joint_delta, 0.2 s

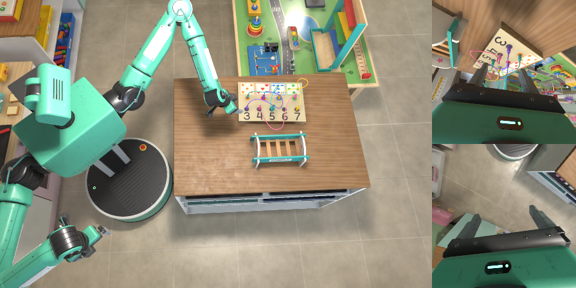R joints 98 46 -64 116 -70 115 -103, 457 -203 386, 0 0 -100, 0 100 0, 110. L joints 27 117 -49 130 59 -68 111, 353 630 189, 17 55 -82, -95 30 0, 70. Torso joints 606. Base. Camera 770 72 1491, -24 25 -94, 69 72 1

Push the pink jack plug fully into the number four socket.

R500500500499499500500500 L509520495533497504505500 B500500500
